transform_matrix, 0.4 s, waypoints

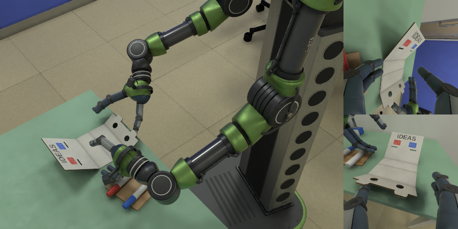R 463 -77 32, 79 44 -42, 54 -83 16, 126, tips 0 -75 146, 12 74 147, -12 74 147. L 548 76 74, 43 -72 -54, 21 -50 84, 73, tips 0 45 145, 12 -45 147, -12 -45 146. Base. Camera 645 835 1047, -25 -63 -73, -93 37 0
right matrix: 0.281 0.542 0.792 0.463 0.355 -0.826 0.439 -0.077 0.892 0.158 -0.424 0.032; gripper: 0.126; thumb: 0.000 -0.075 0.146; index: 0.012 0.074 0.147; middle: -0.012 0.074 0.147
left matrix: 0.878 0.207 0.433 0.548 0.475 -0.503 -0.722 0.076 0.068 0.839 -0.539 0.074; gripper: 0.073; thumb: 0.000 0.045 0.145; index: 0.012 -0.045 0.147; middle: -0.012 -0.045 0.146
base: 0.000 0.000 0.000

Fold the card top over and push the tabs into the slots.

right matrix: 0.280 0.542 0.793 0.463 0.354 -0.826 0.439 -0.077 0.892 0.158 -0.423 0.032
left matrix: 0.710 -0.546 0.446 0.557 -0.066 -0.681 -0.729 0.092 0.701 0.488 -0.519 0.074; gripper: 0.072; thumb: 0.000 0.044 0.146; index: 0.012 -0.044 0.147; middle: -0.012 -0.044 0.146
